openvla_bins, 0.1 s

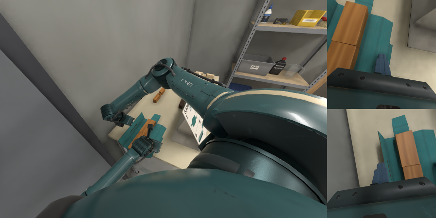R -203 78 673, 16 30 94, 91 31 -26, 0. L -47 195 643, 21 20 96, 91 31 -27, 0. Base. Head -42 44. Camera 604, 0 -72 -69

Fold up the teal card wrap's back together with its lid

132 132 129 128 128 128 1 128 128 128 128 128 128 0 128 128 128 128 128
